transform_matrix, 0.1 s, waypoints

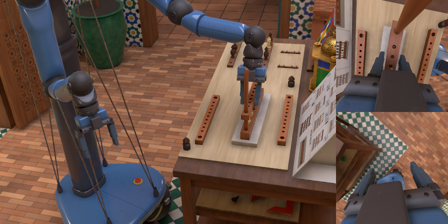R 417 -358 968, 27 -11 -96, -39 -92 0, 94. L 731 82 983, 10 -33 -94, -96 -26 0, 40. Base. Camera 1334 -1190 1890, -50 66 -55, 83 56 -8
right matrix: 0.879 -0.394 0.270 0.417 -0.377 -0.919 -0.114 -0.358 0.293 -0.002 -0.956 0.968; gripper: 0.094
left matrix: 0.246 -0.964 0.095 0.731 -0.905 -0.264 -0.333 0.082 0.347 -0.004 -0.938 0.983; gripper: 0.040
base: 0.000 0.000 0.000

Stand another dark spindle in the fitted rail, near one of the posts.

right matrix: 0.884 -0.383 0.267 0.417 -0.367 -0.924 -0.110 -0.358 0.289 0.000 -0.957 0.968
left matrix: 0.250 -0.964 0.089 0.730 -0.908 -0.265 -0.325 0.084 0.337 0.000 -0.942 1.010
